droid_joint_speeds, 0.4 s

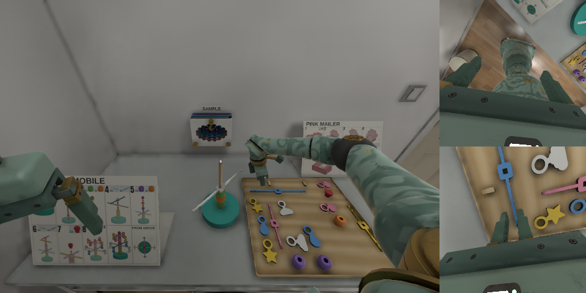R joints 80 54 -96 76 -134 98 114, 489 -445 78, -12 -23 -97, -88 47 0, 17. L joints 142 36 -106 123 158 -98 109, 326 124 398, 0 0 -100, 0 -100 0, 110. Torso joints 361. Base. Head -27 34. Camera 137 -41 616, 73 -38 -57, -46 -89 0

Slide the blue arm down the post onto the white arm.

[-0.16, -0.07, 0.03, -0.15, 0.02, -0.17, 0.03, 0.85, 0.00, 0.00, 0.00, 0.00, 0.00, 0.00, 0.00, 0.00, 0.000, 0.000, 0.000, 0.000, 0.00, 0.00]
